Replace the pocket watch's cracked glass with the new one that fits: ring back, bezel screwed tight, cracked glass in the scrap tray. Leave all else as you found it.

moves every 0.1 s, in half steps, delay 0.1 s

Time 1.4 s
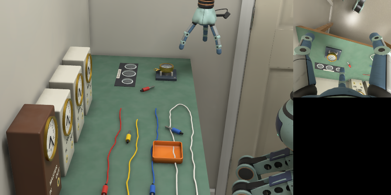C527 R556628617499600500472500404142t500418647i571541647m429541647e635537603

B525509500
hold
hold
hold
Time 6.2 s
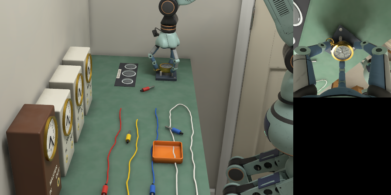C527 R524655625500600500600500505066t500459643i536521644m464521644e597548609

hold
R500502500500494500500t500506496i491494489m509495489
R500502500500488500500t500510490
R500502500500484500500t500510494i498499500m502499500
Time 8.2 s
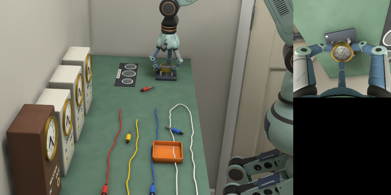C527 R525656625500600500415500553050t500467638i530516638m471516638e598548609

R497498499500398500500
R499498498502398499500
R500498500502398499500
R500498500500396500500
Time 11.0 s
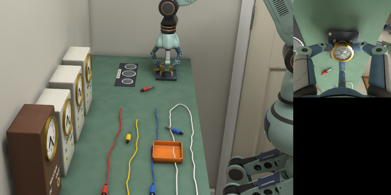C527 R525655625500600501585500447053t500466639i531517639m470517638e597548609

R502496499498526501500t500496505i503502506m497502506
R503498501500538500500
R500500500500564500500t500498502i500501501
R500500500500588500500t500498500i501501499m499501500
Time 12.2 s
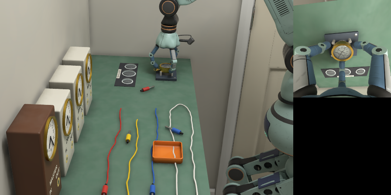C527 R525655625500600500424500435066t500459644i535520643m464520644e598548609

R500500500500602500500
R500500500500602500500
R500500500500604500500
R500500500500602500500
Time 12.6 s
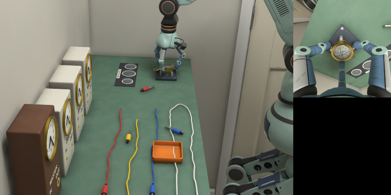C527 R525655625500600500400500507066t500459644i535520643m464520644e598548609

R500500500500602500500
R500500500500602500500
R500500500501602502500
R500500500501604502500
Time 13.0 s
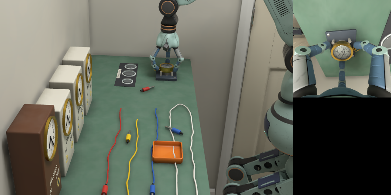C527 R525655625500600500434500575066t500459644i535521643m464520644e598548609

R500498500500604500500
R500500500498602501500
R500500500500602500500
R500500500500604500500
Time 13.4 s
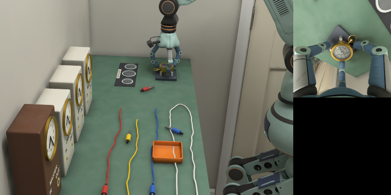C527 R525655625500600500506500600066t500459644i535521643m464520644e598548609

R500500500500602500500
R500500500500602500500
R500500500500602500500
R500500500500602500500
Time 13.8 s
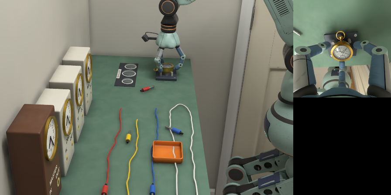C527 R525655625500600500575500566066t500459644i535521643m464520644e598548609

R500500500500602500500
R500500500502596499500
R500500500502560499500
hold
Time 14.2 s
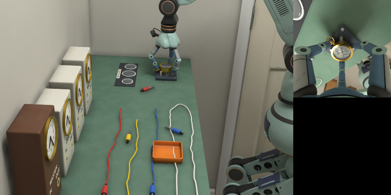C527 R525655625500600500600500508066t500459644i535521643m464520644e597548609

hold
R500500500500500500500
hold
Rt500503497i495497493m505497493
R500500500500492500500t500508493i491495489m510495489
R499502498500486500500t500511491i494497495m506497495
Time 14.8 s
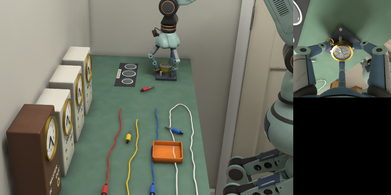C527 R525655625500600500600500509056t500462641i531518638m469518638e597548609

R499502498500478500500t500507497i497499501m503499501
R500500500500466500500t500504501i492495501m508496501
R502500499500438500500t500508500i485491496m515492496
R502502499500412500500i485491494
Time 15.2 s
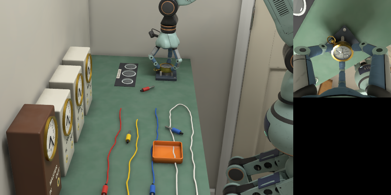C527 R525655625500600500593500538051t500466640i529517639m471516639e597548609

R500502500500400500500t500509497
R500500500500396500500
R500500500498396501500
R500502500500396500500
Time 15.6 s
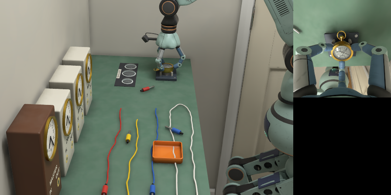C527 R525655625500600500539500592051t500466640i529517638m471516639e598548609

R500502500500396500500
R499500498500396500500
R500500500500396500500
R500502500500396500500
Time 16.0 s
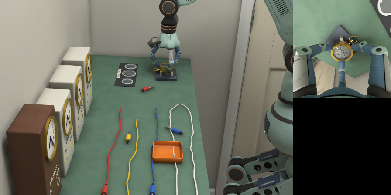C527 R525655625500600500462500593051t500466640i529517638m471516639e598548609

R500502500500396500500
R500500500500396500500
R500500500502396499500
R500500500502396499500
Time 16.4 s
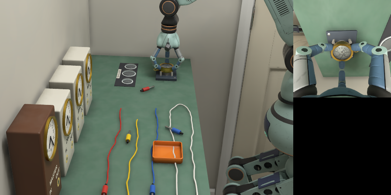C527 R525655625500600500408500539051t500466640i529517638m471516639e598548609

R500500500499396498500
R500502500499396498500
R500502500500396500500m515494494
R500500500500396500500
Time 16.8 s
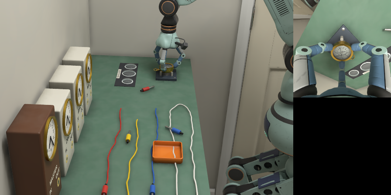C527 R525655625500600500408500462051t500466640i529517638m471516639e598548609

R500500500500396500500
R500500500500396500500
R500500500500396500500t500508498i485493494
R500500500500396500500
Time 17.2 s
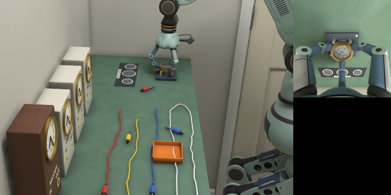C527 R525655625500600500462500407051t500466640i529517638m471516638e598548609

R500500500500396500500
R500502500500396500500
R500502500500396500500
R500500500500398500500
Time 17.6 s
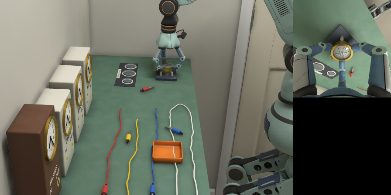C527 R525655625500600500540500408051t500466640i529517638m471516638e598548609

R500500500500396500500
R498502501500404500500
R498502501500440500500
R500500500500478500500
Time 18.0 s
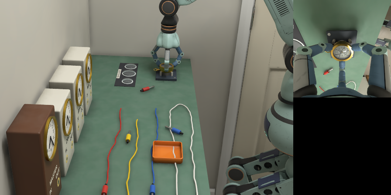C527 R525655625500600500587500451051t500466640i529517638m471517638e598548609

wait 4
R498502501
R498504501
hold
hold
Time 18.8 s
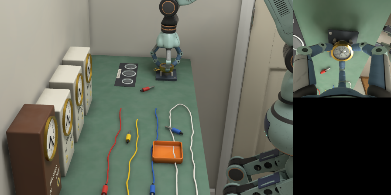C527 R525655625500600500588500452051t500466640i529517638m472517638e598548609

R500500500
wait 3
R498502501500504500500t500506498i491495497m509496497
R500502500500510500500t500501500i498499500m502499500
R500502500500512500500t500498502i501501502m499501502
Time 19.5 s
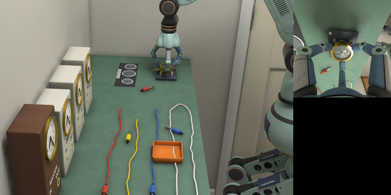C527 R525655625500600500586500449052t500466640i530517639m471517639e598548609

R500502500500516500500t500496504i503502505m497502505
R500502500500526500500t500497504
R500500500500538500500t500498503
R500498500500562500500t500498501i501501501m498501501
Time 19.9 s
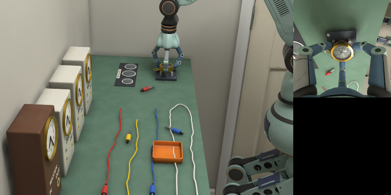C527 R525655625500600500574500433059t500462645i533519643m468519643e598548609

R500498500500588500500t500498500i502501500m497501500
R500500500500600500500t500497499
R500500500500600500500i502501500
R500500500498602501500m498501500
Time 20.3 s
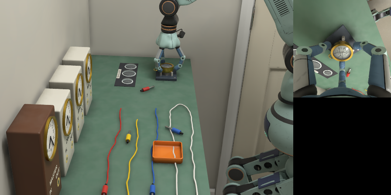C527 R525655625500600500513500401064t500459644i534520643m466520643e598548609

R500500500498600501500i501500500
R500500500500602500500i501500500
R500500500500602500500
R500500500500602500500
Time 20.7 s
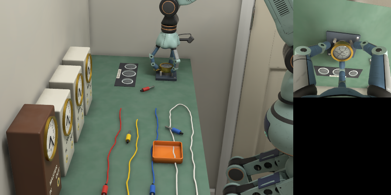C527 R525655625500600500440500420066t500459644i535520643m464521643e598548609

R500500500500602500500
R498500501500600500500
R500500500500594500500
R500500500500558500500
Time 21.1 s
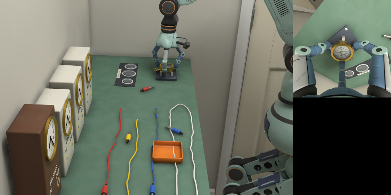C527 R525655625500600500401500483066t500459644i535520643m464521643e598548609

hold
hold
hold
R500502500500494500500t500506495i491495489m509495489
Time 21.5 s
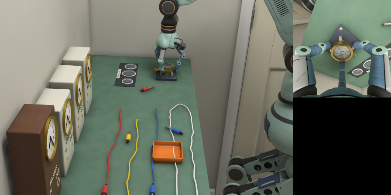C527 R525655625500600500400500491066t500459644i535520643m464521643e598548609

R500502500500486500500t500510490
R500502500500478500500t500510494i498499500m502499500
R502502499500466500500t500505500i496498502m504498502
R500498500500436500500t500507501i490494500m511494500
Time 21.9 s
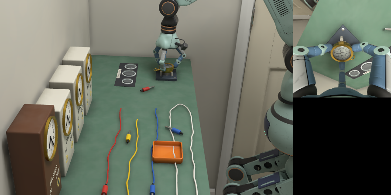C527 R525655625500600500403500474054t500466638i530518639m469518639e598548609

R498498501500406500500t500509498i485491494m517491493
R500500500500394500500
R500500500500392500500t500510494i486492492m515492491
R500500500500392500500i486493492
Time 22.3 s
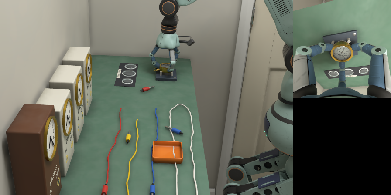C527 R525655625500600500448500415051t500466640i529516639m471517639e598548609

R500498500500390500500t500510495
R500498500500390500500i486493494
R500496500500392500500
R500496500500392500500
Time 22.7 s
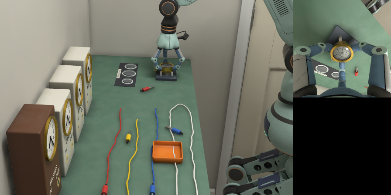C527 R525655625500600500528500404051t500466638i529516638m472516637e598548609

R500500500500400500500
R500498500500438500500
R502492499500478500500
Rt500510497i486495494m514492494
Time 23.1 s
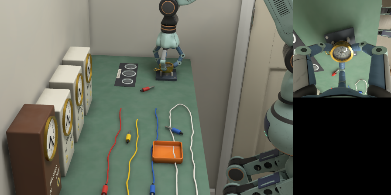C527 R525654625500600500570500428051t500466638i529516638m472516637e598548609

hold
hold
R500492500
R499482503
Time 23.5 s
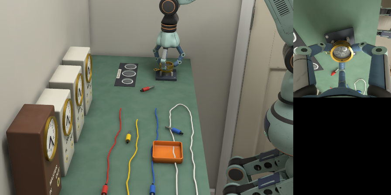C527 R525653625500600500569500428051t500466639i529517638m471516637e598548609

R493476514500508500500
R485478530500516500500
R475486554500520500500
R467494571500520500500
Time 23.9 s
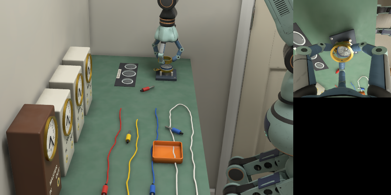C527 R522649631500600500562500421051t500466639i529517638m471516637e597549611

R462508579500520500500
R463524577500520500500
R475546554500520500500
R488562527501518502500
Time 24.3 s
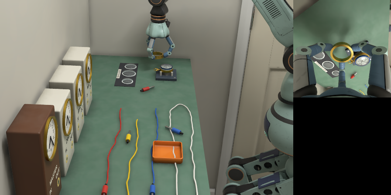C527 R514654646501600499549499413051t500466639i529517638m471516637e588557618

R496558510503512501500t500509497m515492493
R499544503
R499526498
R499514498
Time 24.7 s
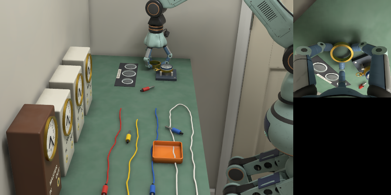C527 R513664648500600500544500410050t500466638i529517638m471516637e584560620

hold
hold
Rt500508497i489496496m512494494
R501504497t500502500i496498499m504498499
Rt500499502i501500502m499500502
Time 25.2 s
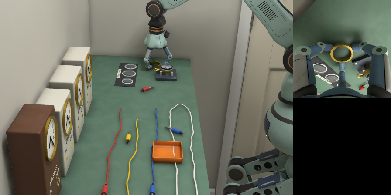C527 R513664648500600501544501410051t500466638i529517638m471516637e584560619

Rt500496504i503501504m498501504
R500502500t500497504i502501504m499501504
R500502500
R500500500
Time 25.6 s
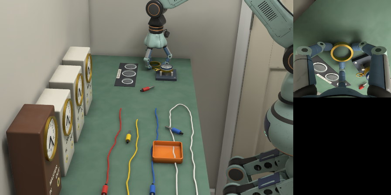C527 R513663648500600500544501410054t500465641i530517641m470517641e585560619

R500494500i502501502m499500501
R500486500t500498500i502501502m499500501
R500480500t500499500i500501500m499500500
R502486499t500498500i501501499m499501500
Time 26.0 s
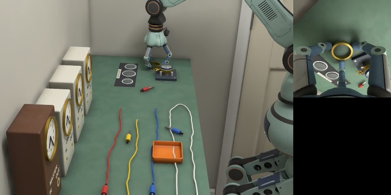C527 R513660648500600500544500410058t500463642i532519643m468518642e585559619

Rm498502499
R500498500i502501499
hold
Rt500500499
Ri501500500
R499488498500494500500t500504495i496497494m504498494
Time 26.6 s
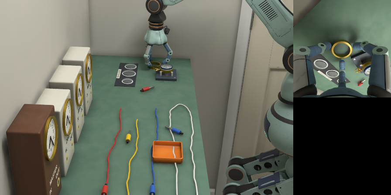C527 R513660648500600500544500410062t500461642i533520641m466519641e586559619

R502464495500482500500t500505494
R512450477500476500500
R526450448500474500500t500502499i499500500m501499500
R535464424500474500500t500502502i496498500m504497500
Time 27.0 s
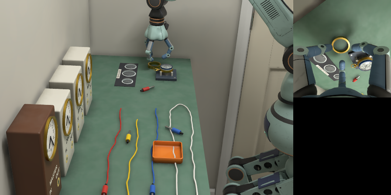C527 R515652644500600500556500417052t500466636i529517636m471517635e591553615

R540486411500474500500t500499500i500500499m500500499
R536506422497480499500t500500501i499499499m502499499
R527520445497490499500t500501500i496498497m504498497
R515526470t500500498i501501500m499501500
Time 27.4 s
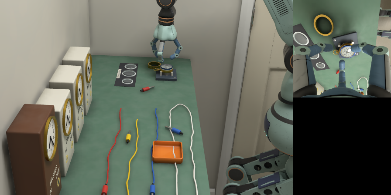C527 R524650627500600500569500428050t500466637i528516635m472516635e599547609

R506526489i502501500
R501518497
R500510500
hold
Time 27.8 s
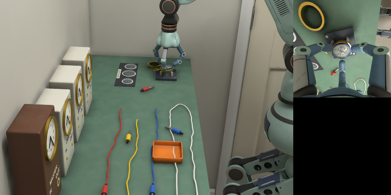C527 R525655625500600500569500428051t500466635i529517635m471517635e598548609

hold
R500500500
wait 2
R500502500t500505498i496498498m504498498
R500504500
R500504500i496498498
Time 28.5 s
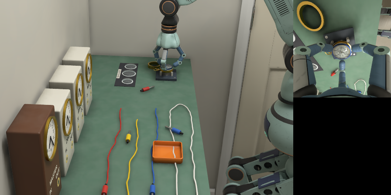C527 R525655625500600499569500428046t500469633i527516634m473516634e598548609

Rt500501500i497498499m502498499
Rt500499500i499499498m504497498
Rt500502499i496498497m507496497
Ri497498498
Rt500503498m504498498
R500498500
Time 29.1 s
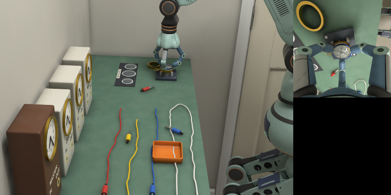C527 R525655625500600499569500428043t500469633i526515632m476514632e598548609

R500496500
R500490500
R500488500
R500486500
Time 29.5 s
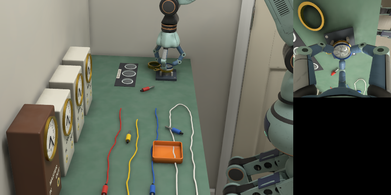C527 R525653625500600499569500428043t500469632i526515632m476514632e599548609

R500488500
R500492500
hold
hold
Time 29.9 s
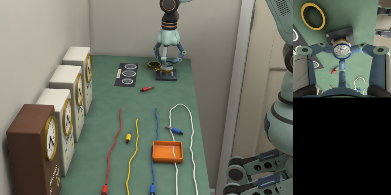C527 R525652625500600499569500428043t500469632i526515632m476514632e599547609

Ri497497499m504497499
R498498496
R497490484
R495482467502500499500
R492484445
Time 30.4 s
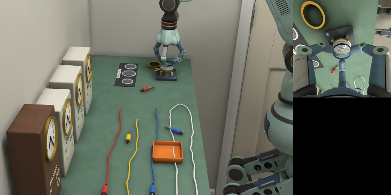C527 R525650622500600500569500428043t500469632i526515633m476514633e600547607

R488494425
R485508415
R485524419
R491548443
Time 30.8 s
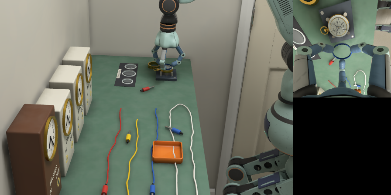C527 R522650606500600501569500428043t500469632i526515633m476514633e598547603

R496564471
R498558490
R499544498
R500526500
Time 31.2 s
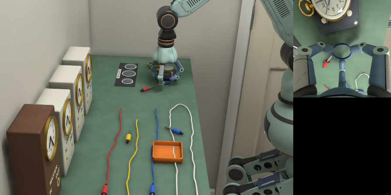C527 R521662600500600500569500428043t500469632i526515633m476514633e592551602

R500512500
R500504500i497497498m502497498
hold
hold
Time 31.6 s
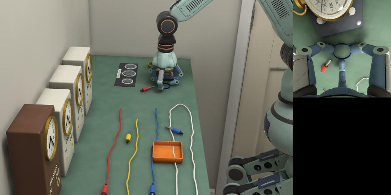C527 R521665600500600500569500428043t500469633i526514632m476514632e591551602

R500500500t500502499i499499499m501499499
R500498500t500501500i500500501m500500501
Rt500498503i502501501m498501500
R500498500t500497504i503502502m498502500
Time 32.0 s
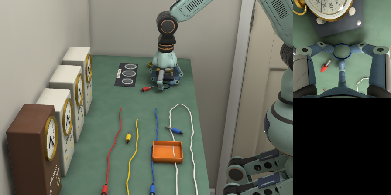C527 R521665600500600500569500428043t500469633i526514632m476513632e591551602

R500498500t500498502i503502502m495503502
R500496500
R500490500t500500499i501501501
R500482500
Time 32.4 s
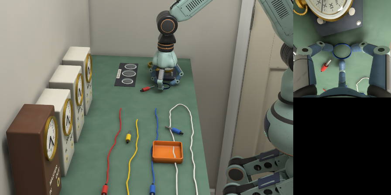C527 R521664600500600500569500428050t500467635i529516635m472516634e592551602

R500468500
R502458504
R503446516
R506442534
